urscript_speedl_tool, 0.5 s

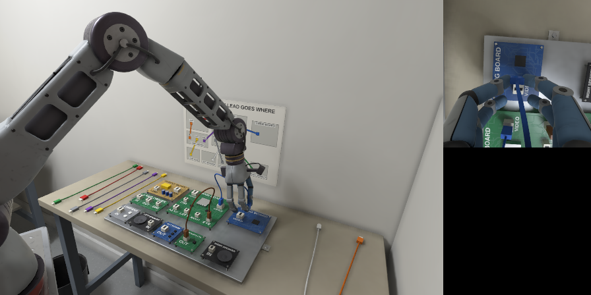R 83 462 697, 20 97 -10, -39 -1 -92, 13, tips 18 -14 145, 18 15 145, -18 24 146, -18 -25 146. Base. Camera 531, 1 35 94, 100 -3 0

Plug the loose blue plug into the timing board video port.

speedl(in_tool([-0.013, 0.000, 0.001, 0.00, 0.00, -0.01]), a=5)
rq_move(255)
set_thumb([0.000, 0.000, 0.000])
set_index([0.000, 0.000, 0.000])
set_middle([0.000, 0.000, 0.000])
set_ring([0.000, 0.000, 0.000])
set_base([0.000, 0.000, 0.000])
